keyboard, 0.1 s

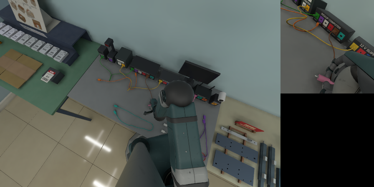R 89 893 238, -19 98 3, 15 0 99, 0, tips 16 35 106, 21 55 108, 7 44 64. Base. Head 77 69. Camera 903, 0 93 36, 100 0 0

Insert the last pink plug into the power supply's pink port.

> d4 r13 w1 k1 e3 j1 thumb 1 1 -1
